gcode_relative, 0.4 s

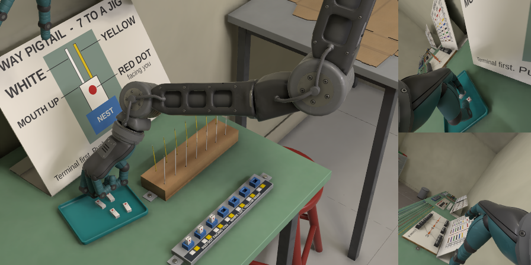R 517 -80 404, 40 7 -91, 90 15 41, 96, tips 15 -12 123, 21 106 124, 4 106 125, -13 107 122. L 428 -12 17, 1 13 -99, -99 11 1, 8, tips 18 -31 107, 18 -63 108, 6 -43 74, -10 -40 66. Base. Camera 830 818 941, -47 -61 -64, -79 62 -1

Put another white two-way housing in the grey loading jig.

T2 G91 G1 X-0.9 Y-4.3 Z-10.0
